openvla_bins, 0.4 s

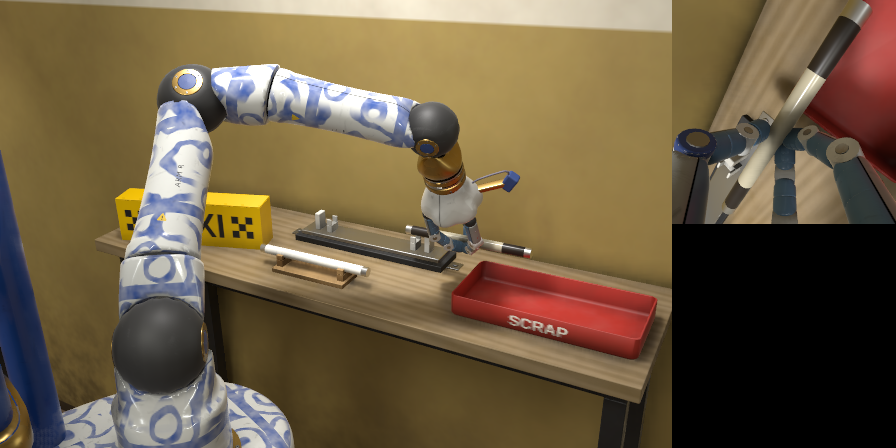R 202 31 1175, 30 63 72, -43 76 -48, 7, tips 0 -22 145, 5 4 145, -5 4 146. Base. Camera 581, -4 -91 -40

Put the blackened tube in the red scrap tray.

178 149 84 128 128 128 50 128 128 128 128 128 128 128 128 128 128 128 128
